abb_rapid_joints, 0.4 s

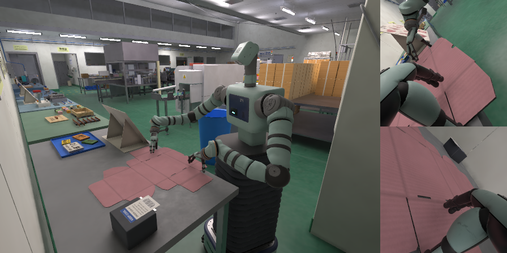R joints 30 43 -14 75 111 -80 -40, 522 -277 19, 9 18 -98, 42 88 20, 81, tips 13 -11 103, 18 89 104, 3 90 105. L joints 31 42 -55 123 55 -57 23, 344 20 19, 8 -19 -98, -41 89 -20, 81, tips 13 10 103, 18 -89 104, 3 -90 105. Torso joints 292. Base. Camera 701 859 545, -34 -89 -31, -93 36 -1
T_ROB_R: MoveAbsJ [30.0,42.8,-14.2,75.4,111.3,-80.4,-40.0], vmax, fine, tool0;
T_ROB_R: g_MoveTo 80.6;
T_ROB_R: Set_thumb [12.5,-11.0,103.1];
T_ROB_R: Set_index [17.8,89.0,104.3];
T_ROB_R: Set_middle [3.4,89.7,105.3];
T_ROB_L: MoveAbsJ [30.7,41.8,-54.8,122.6,54.9,-57.2,22.8], vmax, fine, tool0;
T_ROB_L: g_MoveTo 80.6;
T_ROB_L: Set_thumb [12.5,10.3,103.3];
T_ROB_L: Set_index [17.8,-89.0,104.3];
T_ROB_L: Set_middle [3.5,-89.5,105.3];
Set_torso [291.8];
Set_base [0.0,0.0,0.0];

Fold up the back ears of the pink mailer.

T_ROB_R: MoveAbsJ [30.0,42.6,-14.2,75.3,111.2,-80.2,-40.1], vmax, fine, tool0;
T_ROB_R: Set_thumb [12.6,-10.3,103.3];
T_ROB_L: MoveAbsJ [31.0,41.5,-54.9,122.0,54.9,-56.8,22.5], vmax, fine, tool0;
T_ROB_L: Set_thumb [12.7,10.3,103.3];
Set_base [0.0,0.1,0.0];
